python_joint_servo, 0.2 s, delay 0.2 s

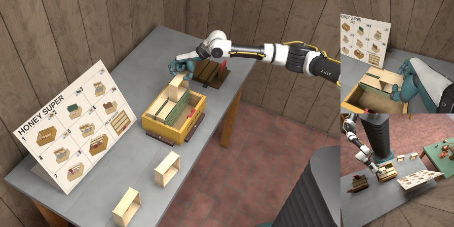R joints 8 66 75 76 -44 29, 486 -620 203, 32 40 -86, 80 -60 1, 20, tips 17 22 107, 17 69 108, 7 45 63, -10 43 56, -22 42 51. Torso joints 402. Base. Camera 640 386 1163, -8 -65 -76, -99 12 0
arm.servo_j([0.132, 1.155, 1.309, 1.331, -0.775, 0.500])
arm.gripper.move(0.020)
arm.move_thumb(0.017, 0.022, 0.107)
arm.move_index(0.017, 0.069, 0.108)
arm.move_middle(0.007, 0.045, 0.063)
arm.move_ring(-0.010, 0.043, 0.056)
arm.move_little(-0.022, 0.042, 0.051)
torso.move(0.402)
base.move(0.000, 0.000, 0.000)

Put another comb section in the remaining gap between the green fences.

arm.servo_j([0.144, 1.121, 1.294, 1.304, -0.774, 0.487])
arm.gripper.move(0.005)
arm.move_thumb(0.017, 0.027, 0.105)
arm.move_index(0.018, 0.062, 0.105)
arm.move_ring(-0.010, 0.044, 0.055)
